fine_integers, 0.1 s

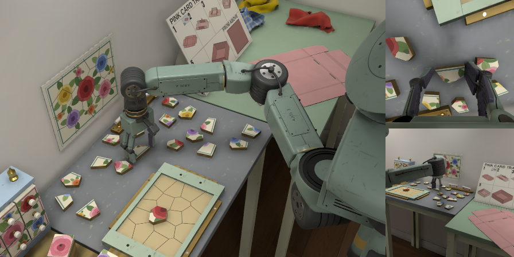R 776 -80 23, 0 0 -100, 30 95 0, 72. Base. Camera 176 680 976, 36 -65 -67, -88 -48 -1
77642,-7976,2339,-4756,-31053,-8,7226,0,0,0

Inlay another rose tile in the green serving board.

77639,-7984,2348,-4759,-31051,-10,5822,-9,-3,-1
